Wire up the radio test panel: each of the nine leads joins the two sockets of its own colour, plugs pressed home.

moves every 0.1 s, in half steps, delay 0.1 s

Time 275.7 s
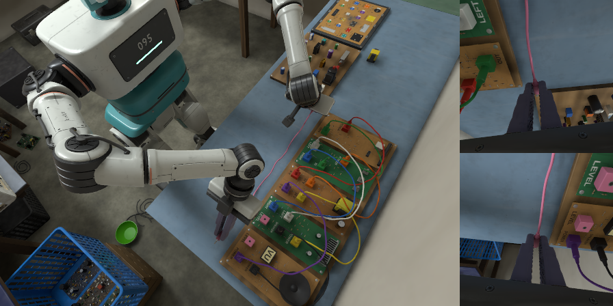C562 R477671275470586459577496436011e429589294 L556671378533586540418504558010e521590420

R507424504515516469500 L464422449467484506500
R507432502515516469500 L460430442467484506500
R508436500515516469500 L457436437467484506500
R508440500515516469500 L456442433467484506500
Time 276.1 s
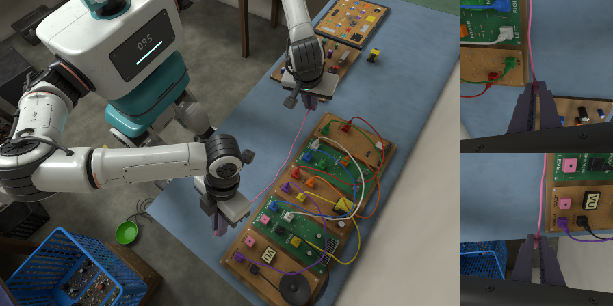C562 R479655276487595471567487427011e416579288 L548655366525595520412514545010e521581426

R511444501515516469500 L455446429465484507500
R512450499515516469500 L454450425465484507500e492478502
R512454499515516469500 L456452425465484507500
R514456497514516467500 L455456421467484506500
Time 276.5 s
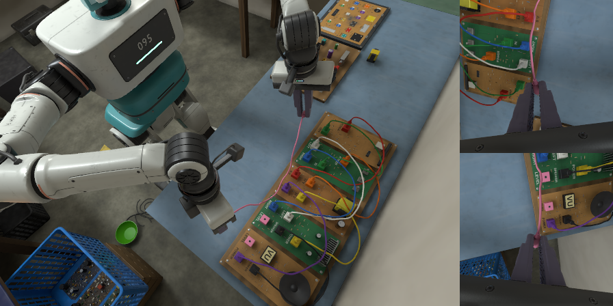C562 R481643276507598483553481417011e403576284 L539643350519598497407519530010e520576427

R517460496514516467500 L456460418467484506500
R521464495515516469500 L457466414465484507500
R523470494515516469500 L461470413465484507500
R525474494514516467500 L463476410465486507500
